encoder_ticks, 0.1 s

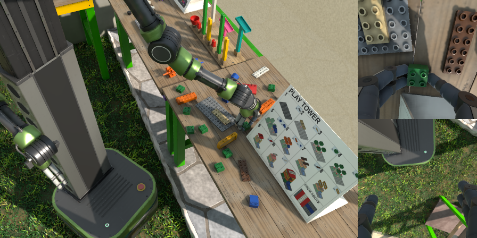R joints 1 -45 112 -1 -107 -1, 73 -221 846, 0 0 -100, 100 0 0, 126, tips 0 -75 146, 12 74 147, -12 74 147. L joints 23 21 42 -42 -38 -111, 533 466 781, 0 0 -100, 45 90 0, 30, tips 0 24 146, 12 -23 147, -12 -23 147. Torso joints 788. Base. Camera 823 -417 1942, -37 50 -79, 80 60 0
2064,1538,3320,2038,830,2032,126,0,-75,146,12,74,147,-12,74,147,2313,2286,2526,1565,1615,781,30,0,24,146,12,-23,147,-12,-23,147,788,0,0,2048

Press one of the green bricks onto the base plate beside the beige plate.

2063,1538,3320,2039,830,2033,126,0,-75,146,12,74,147,-12,74,147,2313,2286,2527,1565,1615,781,14,0,12,140,12,-12,143,-12,-13,143,788,0,0,2048
